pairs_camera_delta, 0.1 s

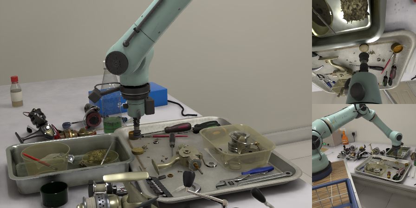R -45 76 1013, 3 96 30, -34 -27 90, 40. Camera 411, -3 -96 -29

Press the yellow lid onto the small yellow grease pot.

position x=+2 y=+20 z=+5 rotation rx=+0.0 ry=+0.0 rz=+0.1 grip=-40
